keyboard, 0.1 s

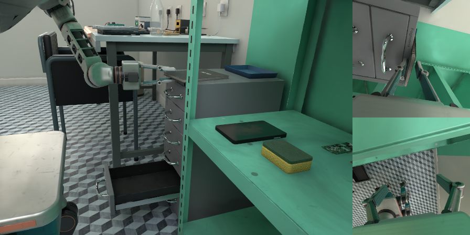R 161 -35 179, 0 100 0, 34 0 -94, 144. L -15 186 957, 97 0 24, 0 -100 0, 28. Camera 814, 1 35 94, 100 -4 0

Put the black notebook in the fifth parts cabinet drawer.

L> d3 s6 q4
